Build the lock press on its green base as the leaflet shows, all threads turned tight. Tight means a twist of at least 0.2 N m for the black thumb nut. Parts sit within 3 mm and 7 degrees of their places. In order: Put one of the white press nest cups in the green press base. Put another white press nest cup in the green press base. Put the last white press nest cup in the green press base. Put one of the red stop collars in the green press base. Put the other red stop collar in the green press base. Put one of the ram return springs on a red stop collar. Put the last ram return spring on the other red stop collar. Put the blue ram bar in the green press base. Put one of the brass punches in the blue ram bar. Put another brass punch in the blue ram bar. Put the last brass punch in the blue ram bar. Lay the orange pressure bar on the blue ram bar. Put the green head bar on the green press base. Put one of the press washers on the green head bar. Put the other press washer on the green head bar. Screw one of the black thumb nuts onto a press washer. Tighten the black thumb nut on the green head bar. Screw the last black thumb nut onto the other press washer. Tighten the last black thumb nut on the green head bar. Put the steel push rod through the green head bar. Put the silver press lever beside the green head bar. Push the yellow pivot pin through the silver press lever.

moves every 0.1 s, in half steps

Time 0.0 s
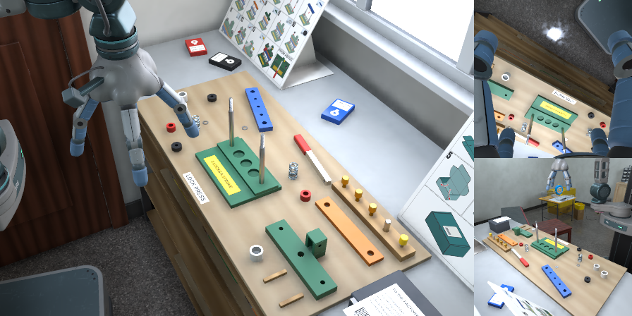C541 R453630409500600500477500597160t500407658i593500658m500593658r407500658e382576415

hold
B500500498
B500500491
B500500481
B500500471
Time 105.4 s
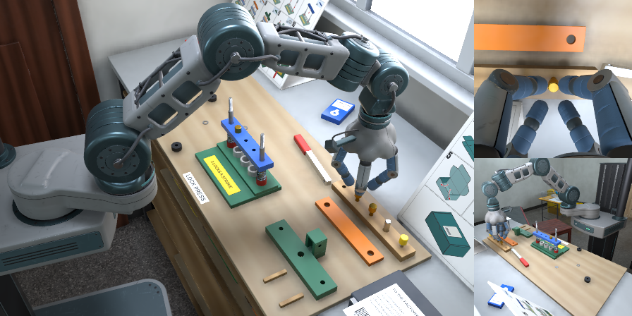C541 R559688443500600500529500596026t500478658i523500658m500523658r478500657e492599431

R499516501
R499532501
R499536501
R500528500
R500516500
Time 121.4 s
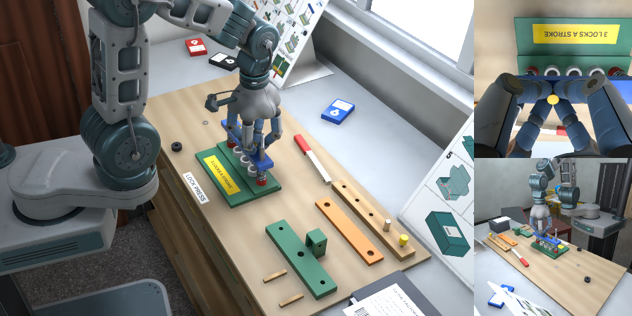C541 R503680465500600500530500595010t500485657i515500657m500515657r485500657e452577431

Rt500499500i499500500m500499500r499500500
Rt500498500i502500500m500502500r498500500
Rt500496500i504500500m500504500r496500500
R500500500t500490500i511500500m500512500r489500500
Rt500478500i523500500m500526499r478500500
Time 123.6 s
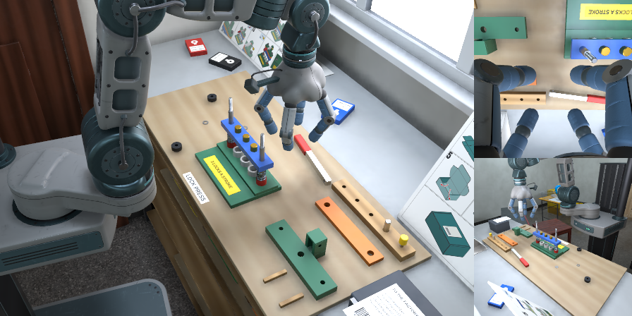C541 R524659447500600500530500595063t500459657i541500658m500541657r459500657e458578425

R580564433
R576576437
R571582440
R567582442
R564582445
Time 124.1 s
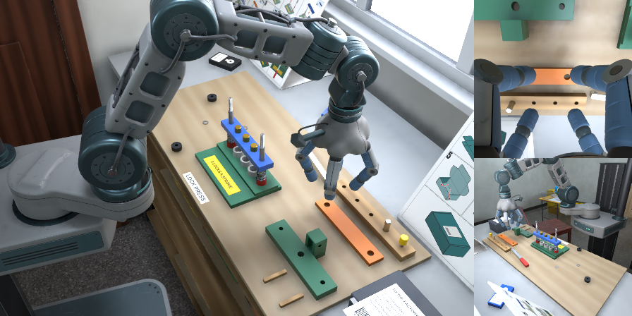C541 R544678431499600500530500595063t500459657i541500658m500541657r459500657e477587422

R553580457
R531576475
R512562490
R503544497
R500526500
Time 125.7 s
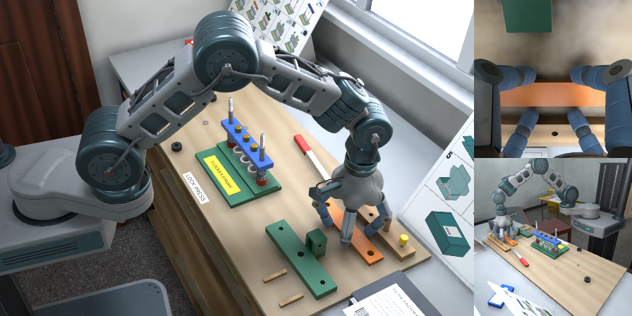C541 R551701425500600500531500595063t500459657i541500658m500541657r459500657e490598420

hold
Rt500504500i495500500m500496500r505500500
hold
Rt500504500i495500500m500496500
Rt500504500i495500500m500496500r505500500
Rt500504500i495500500m500496500
Rt500499500i500500499m500496500r499500500
Rt500504498i492500497m500494498r507500497
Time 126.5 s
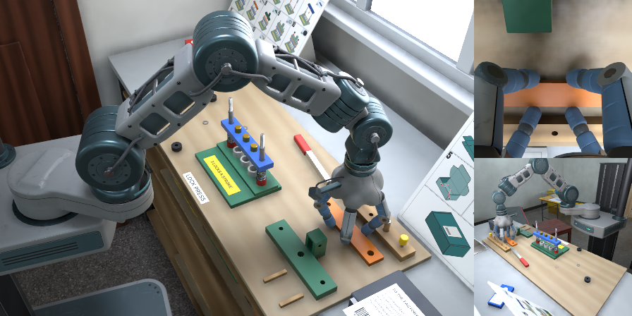C541 R551701425500600500531500595052t500465657i535500658m500536657r464500658e490598420

Rm500493498r509500497
Rt500505499i492500498m500494498
hold
R499496501t500503500i494500499m500495499r505500499
R499480501t500503499i493500498m500494498r506500498
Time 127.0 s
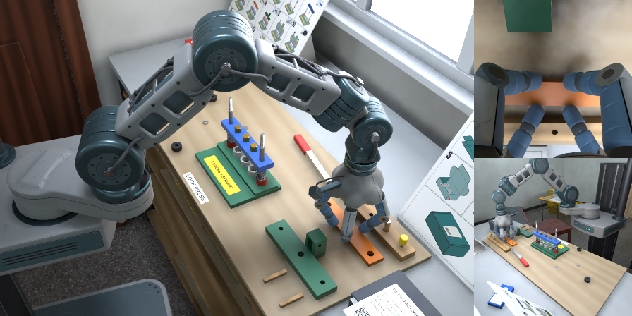C541 R551701425500600500531500595043t500469656i530500656m500531656r470500656e490597420

R490454508t500504499i492500498m500493498r507500498
R478428521i491500496m500492497r508500497
R462414536t500505498i490500496m500491497r509500497
R447414549t500506497i489500495m500489496r511500496
R437416557t500507497i487500495m500488495r512500495e430454512
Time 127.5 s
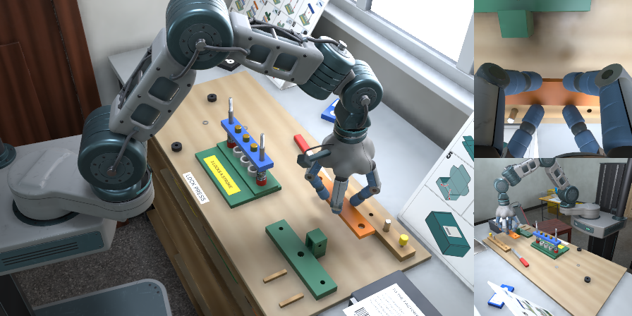C541 R544684431501600500531500595043t500469656i529500656m500531656r470500656e479588423

R433416561t500508497i486500494m500487495r513500495
R432420563i485500494m500486494r514500494
R431424567t500509497i484500493m500485494r516500494
R427432571t500510496i483500492m500483493r517500493
R423438573t500511496i481500492m500482493r518500493
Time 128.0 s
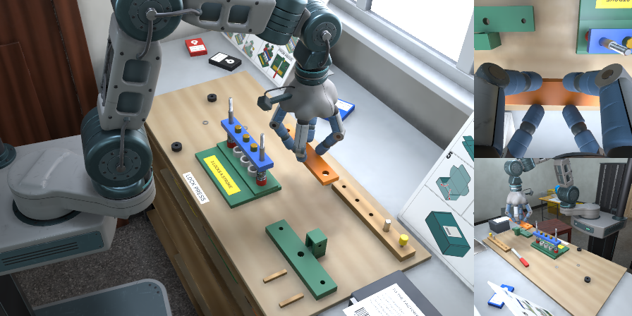C541 R526664448501600500531500595043t500469656i529500656m500531656r470500656e460578426

R420448576m500481492r519500492
R417456579t500512495i479500490m500480491r520500491
R416464577t500513495i478500490m500479490r521500490
R417470576t500514494i477500489m500478489r522500489
R431490564t500515494i476500488m500476489r524500489
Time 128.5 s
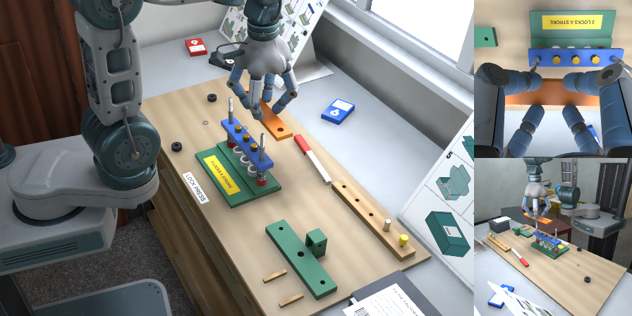C541 R505653467501600500531500595042t500469656i529500656m500531656r471500656e446576428

R455520543i475500487m500475488r525500488
R477538522t500516493i474500487m500474487r526500487
R492536509t500517492i473500486m500473486r527500486
R497522503t500518492i471500485m500472486r528500486
R500510500i470500484m500471485r529500485
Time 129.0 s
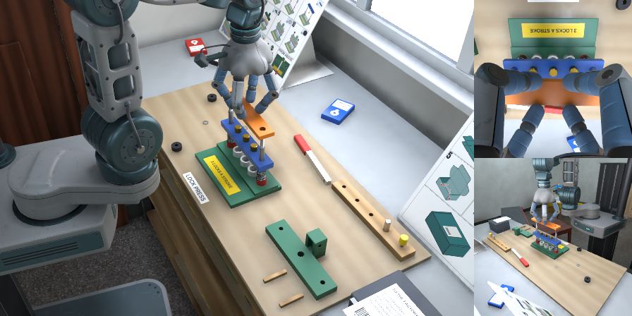C541 R499660473500600500531500595042t500469656i529500656m500531656r471500656e445576430

hold
hold
hold
R497496500501498499500
R497498500503496497500
R497508500
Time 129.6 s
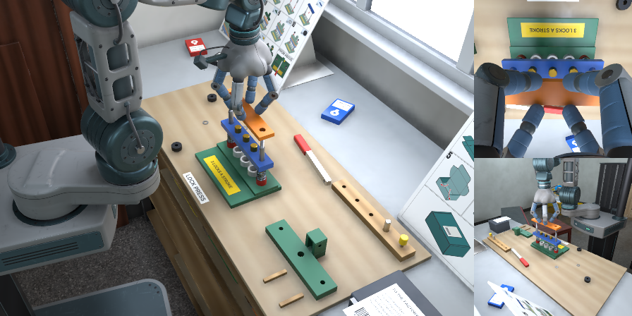C541 R499660473501600501530499595042t500469656i529500656m500531656r471500656e444576429

R499520499500498500500
R500536500
R500544500
R500546500
R499542499
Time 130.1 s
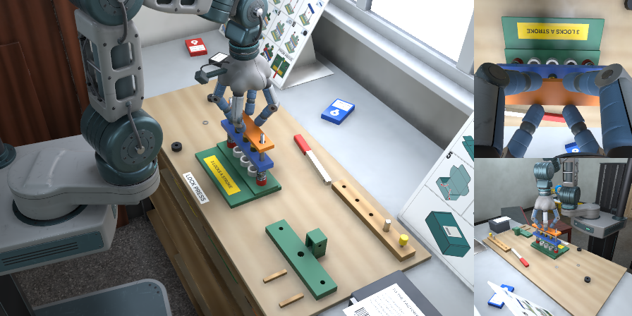C541 R498669473501600501529499596042t500469656i529500656m500531656r471500656e447576431

R499532499
R499520499
R500508500
R500502500
hold
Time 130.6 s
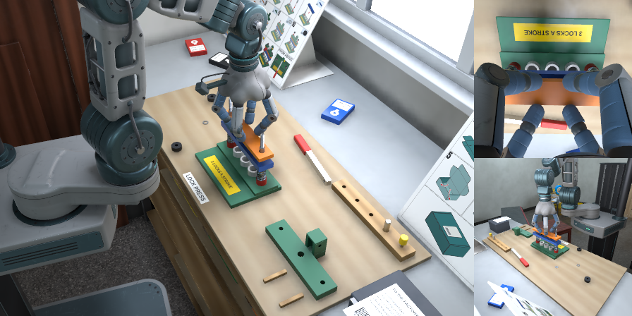C541 R498674473501600501529499596042t500469656i529500656m500531656r471500656e448576432

hold
Rt500515493i474500487m500475487r525500487
Rt500501499i492500496m500492496r507500496
Rt500485502i515500501m500513501r485500501
Rt500479502i523500502m500521502r477500502
Rt500480502i524500502m500523502r476500502
Rt500491500i513500501m500513501r487500501
Ri505500500
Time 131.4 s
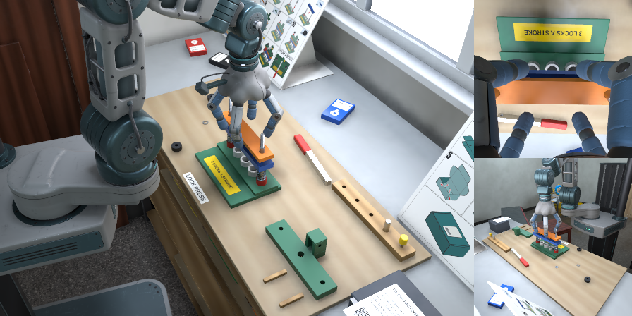C541 R498674473501600501529499596084t500448658i551500658m500551658r449500657e448576432

Rm500501500
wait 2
R500490500
R500474500
R505456486
R515440463
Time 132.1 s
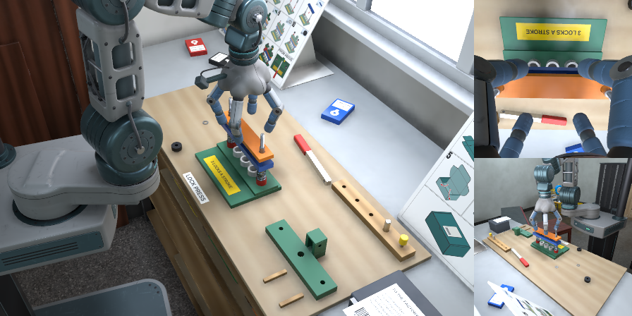C541 R499669473501600501529499596085t500448657i552500658m500552658r448500658e446576430

R527444432
R537460406
R543480390
R544494383
R543506385
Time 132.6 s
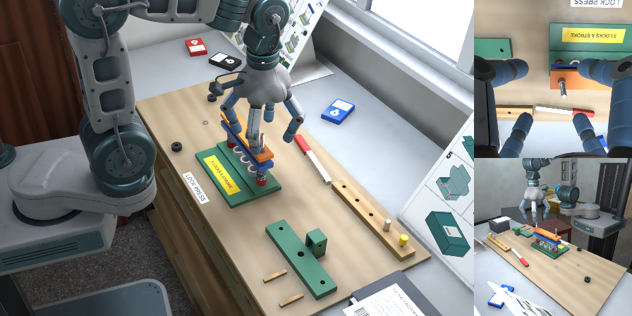C541 R508660449501600501529498596085t500448657i552500658m500552658r448500658e444576420

R543516388499502501500
R545526389
R543536390
R539546395
R538556399
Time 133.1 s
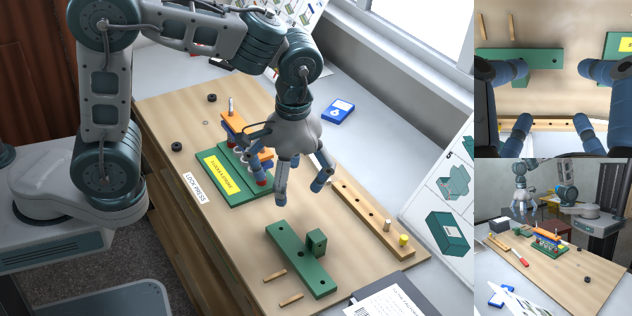C541 R519668420500600501530499596085t500448657i552500658m500552658r448500658e452577413

R533570416
R524584441
R513588468497500500500
R505582488
R501566499
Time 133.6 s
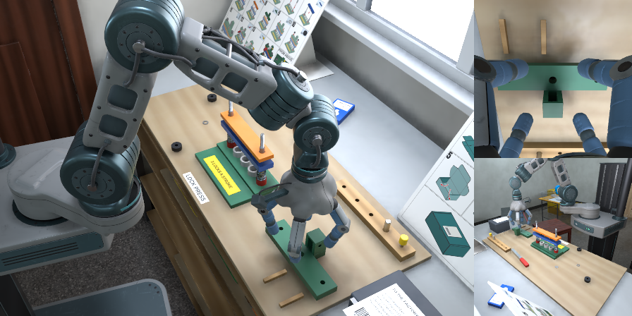C541 R524688406499600500530500596085t500448657i552500658m500552658r448500658e466582408

R499546501
R499526501
hold
hold
hold
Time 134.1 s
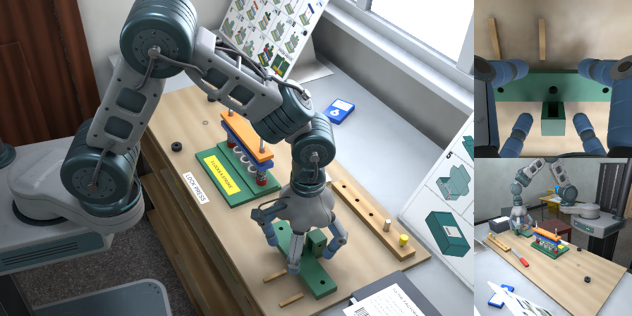C541 R524695406500600500530500595085t500448657i552500658m500552658r448500658e469583408

R500514503
R500530503
R500534500
R500528500
R500516500
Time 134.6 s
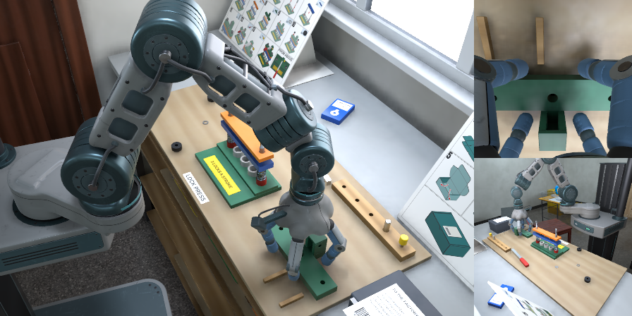C541 R524701406500600500530500595085t500448657i552500658m500552658r448500658e473586408

hold
hold
hold
R500500500t500505500i495500500m500495500r505500500
hold
Rt500505500i495500500m500495500r505500500
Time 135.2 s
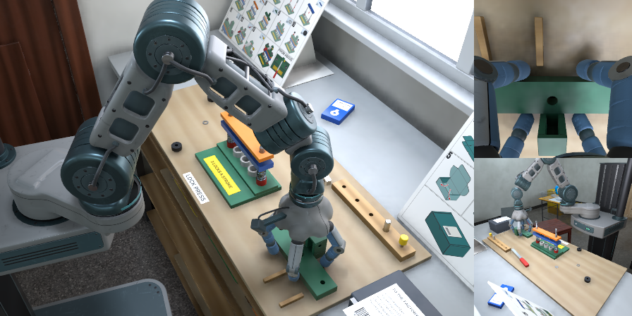C541 R524702406500600500530500595079t500452657i549500658m500549658r451500658e473586408

Rt500505500i494500500m500494500r505500500
Rt500505500i494500500m500494500r505500500
Rt500505500i494500500m500494500r506500500
Rt500499500i494500500m500499500r506500500
Rt500508497i487500496m500486496r513500496
Rt500517495i474500491m500473491r526500491
Rt500524491i464500484m500463484r535500485
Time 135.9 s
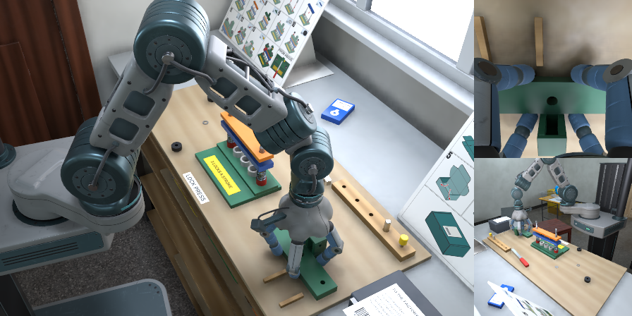C541 R524702406500600500530500595065t500458657i542500658m500542657r458500657e473586408

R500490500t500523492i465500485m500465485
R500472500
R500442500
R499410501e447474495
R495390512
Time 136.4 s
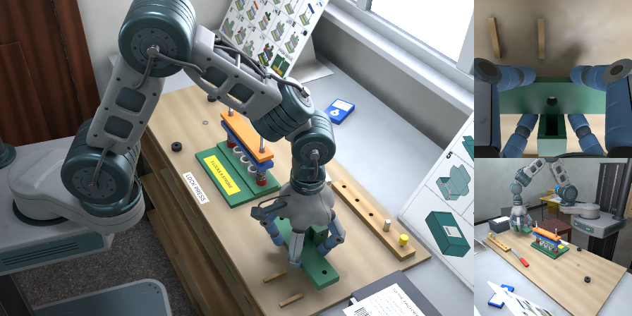C541 R524691406500600500530500595064t500459656i541500657m500542657r459500657e467582408

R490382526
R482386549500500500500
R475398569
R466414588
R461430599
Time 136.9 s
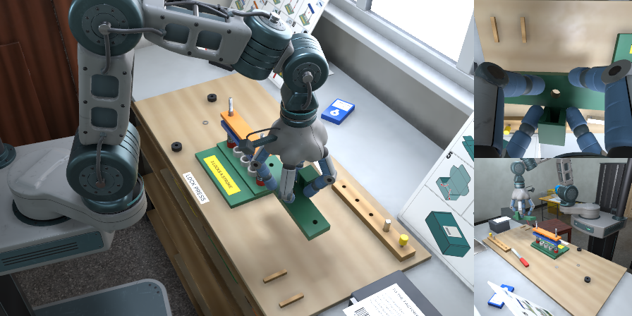C541 R519665420500600500530500595040t500477650i537500656m500536656r474500652e451577413

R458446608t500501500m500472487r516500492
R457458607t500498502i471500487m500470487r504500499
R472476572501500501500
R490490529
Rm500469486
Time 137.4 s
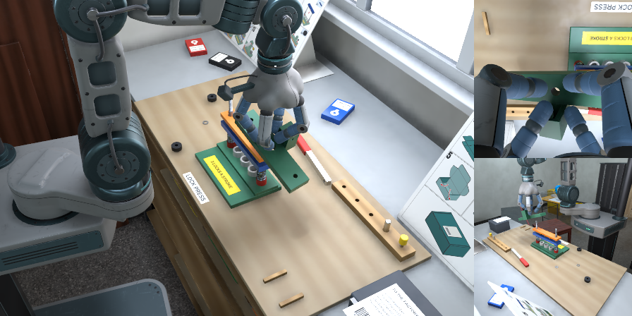C541 R511656440500600500530500595025t500478651i519500650m500522651r487500647e444576418

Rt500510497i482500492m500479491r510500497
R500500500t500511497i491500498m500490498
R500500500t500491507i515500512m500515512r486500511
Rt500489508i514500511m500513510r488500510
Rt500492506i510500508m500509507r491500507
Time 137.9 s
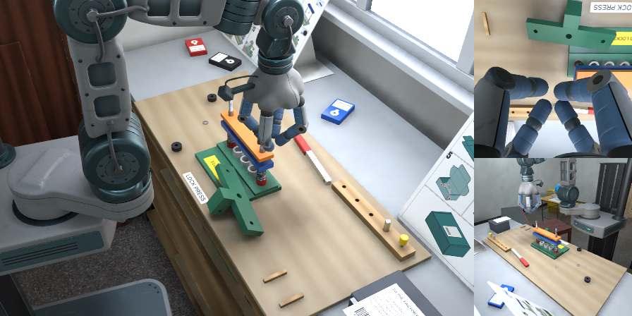C541 R511656440500600500530500595024t500476656i518500654m500519655r481500655e444576418

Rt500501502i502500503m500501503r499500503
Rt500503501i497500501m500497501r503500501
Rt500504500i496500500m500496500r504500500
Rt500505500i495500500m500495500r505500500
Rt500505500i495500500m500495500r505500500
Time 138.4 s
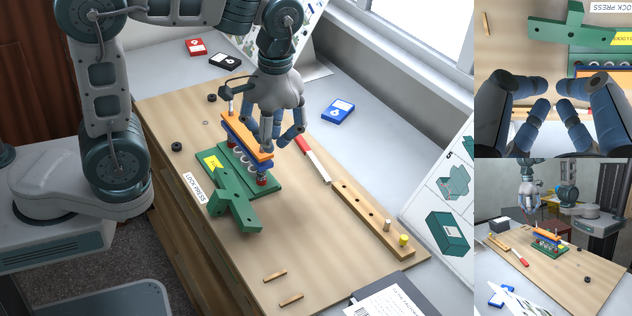C541 R511656440500600500530500595020t500479657i518500657m500518657r483500657e444576418

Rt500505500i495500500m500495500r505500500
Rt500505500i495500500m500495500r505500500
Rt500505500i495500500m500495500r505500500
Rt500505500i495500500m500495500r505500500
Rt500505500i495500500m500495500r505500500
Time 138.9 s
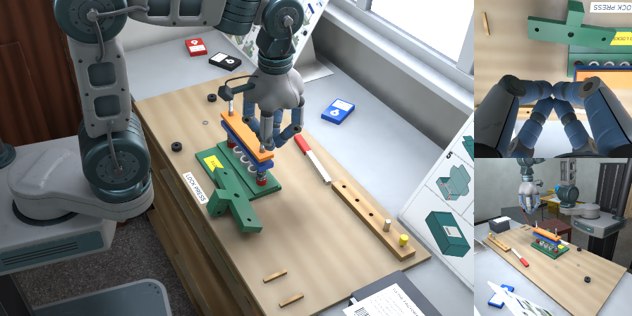C541 R511656440500600500530500595007t500487658i512500658m500512658r489500658e444576418

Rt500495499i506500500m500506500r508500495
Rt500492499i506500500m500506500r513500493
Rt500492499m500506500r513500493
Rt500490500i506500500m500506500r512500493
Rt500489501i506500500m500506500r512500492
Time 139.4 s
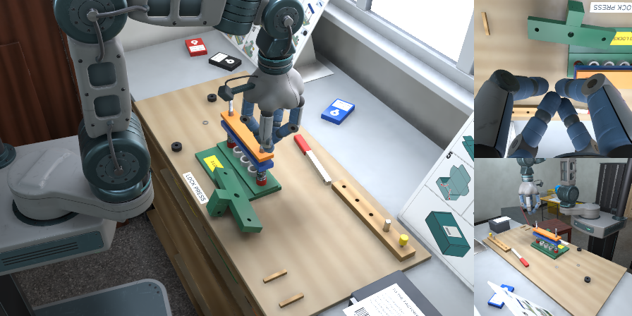C541 R511656440500600500530500595022t500478657i518500659m500519659r501500652e444576418

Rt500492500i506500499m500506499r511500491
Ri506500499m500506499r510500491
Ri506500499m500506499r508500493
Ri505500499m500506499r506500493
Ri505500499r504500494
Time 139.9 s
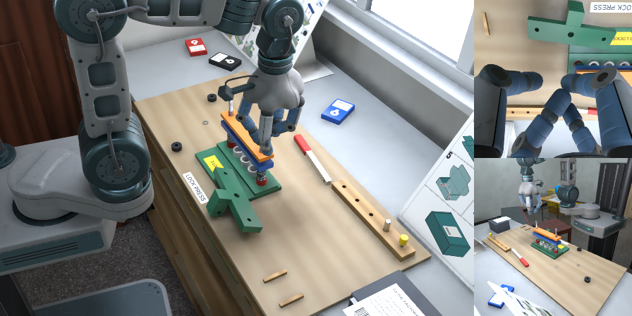C541 R511656440500600500530500595039t500470657i527500657m500528658r515500640e444576418

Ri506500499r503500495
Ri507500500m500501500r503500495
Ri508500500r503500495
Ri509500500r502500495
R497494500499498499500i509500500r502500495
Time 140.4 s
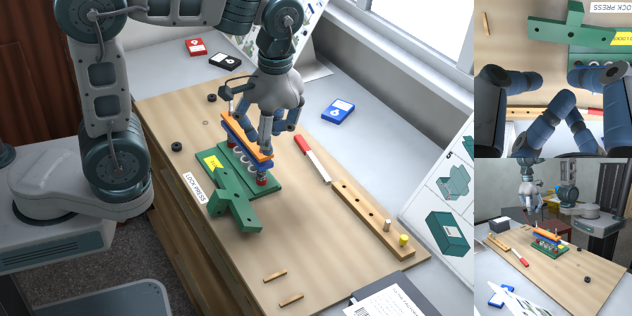C541 R511656440500600500530500595041t500470657i537500657m500530657r520500632e444576418

R493484499499496499500i510500500r502500495
R484486499498490496500r502500495
R474504498498484493500r502500495
R467520497498480493500r501500495
R467526497498480493500r501500495
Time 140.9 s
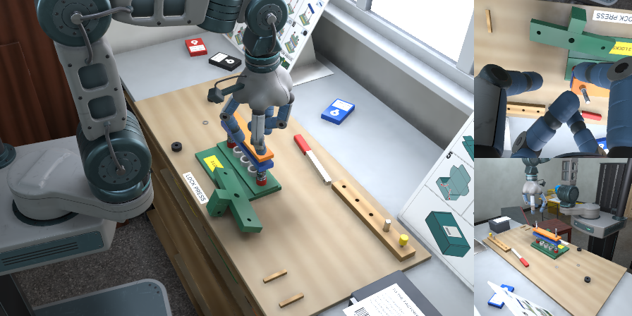C541 R506656440504600499520500598041t500470657i547500657m500530657r523500625e438576415

R467528497500480492500r501500495
R466528499500478492500r501500495
R464528497500478492500r501500495
R467528497500478492500r501500495
R467526497500478492500r501500495
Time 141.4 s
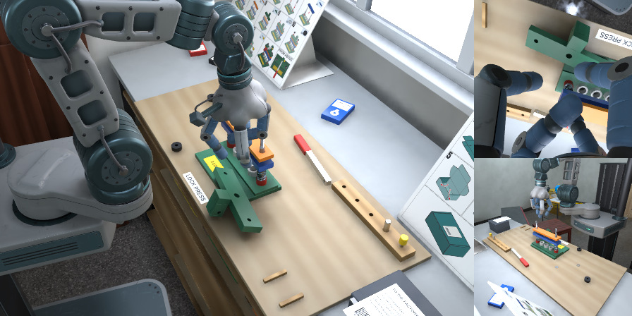C541 R498663439512599500501500600041t500470657i547500657m500530657r524500617e428577409

R466526499501480493500r501500495
R466528499501480493500r500500495e474508460
R467528497501478493500r500500495e478506456
R467526494502478491500r500500495e489502447
R467526497502480491500r500500495e499494442
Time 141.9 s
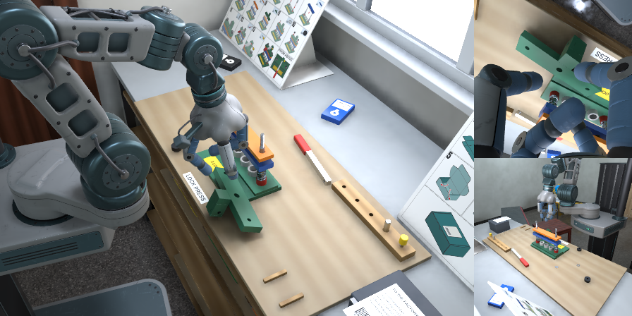C541 R489670439519598504481500598041t500470657i547500657m500530657r525500610e422579399

R466528496501480493500r500500495e505488450
R467530497503480494500r500500495e501488466
R473538500503484494500r500500495e502488486
R482550499501488496500r499500495
R490552502501494499500r499500495
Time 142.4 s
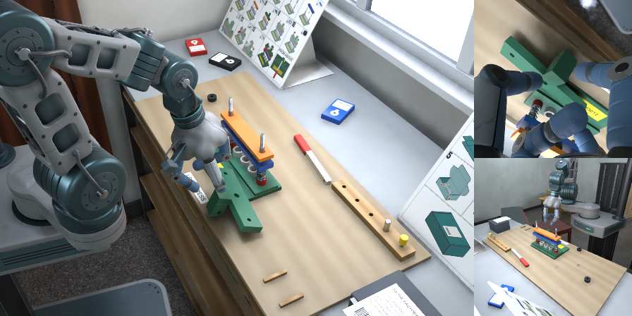C541 R483680438524597508467501594041t500470657i547500657m500530657r524500602e424576392

R494542500r499500496
R497524500
hold
hold
hold
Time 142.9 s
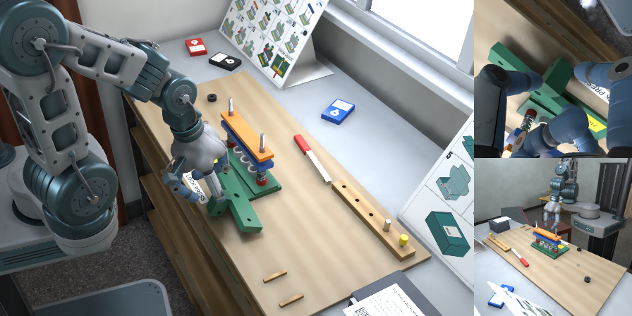C541 R482686438524597509466500594041t500470657i547500657m500530657r523500598e427575395

R501500499
R501502499
R501512499
R501522501
R501532501
